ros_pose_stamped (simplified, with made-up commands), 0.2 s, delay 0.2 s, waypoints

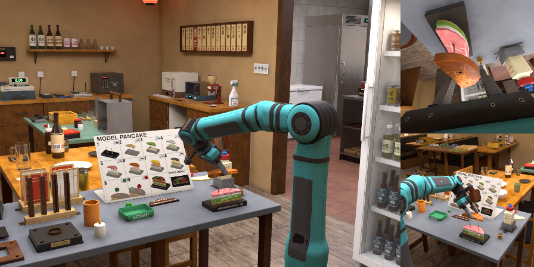R 579 13 151, 6 -62 -78, 100 10 1, 55. Base. Camera -963 861 645, 88 -43 -19, -44 -90 1
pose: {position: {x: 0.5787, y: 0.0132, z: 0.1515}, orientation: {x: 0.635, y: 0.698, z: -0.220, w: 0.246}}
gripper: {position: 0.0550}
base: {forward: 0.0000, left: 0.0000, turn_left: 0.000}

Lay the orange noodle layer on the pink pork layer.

pose: {position: {x: 0.5601, y: 0.0110, z: 0.1288}, orientation: {x: 0.636, y: 0.698, z: -0.221, w: 0.244}}
gripper: {position: 0.0452}
base: {forward: 0.0007, left: 0.0000, turn_left: 0.000}
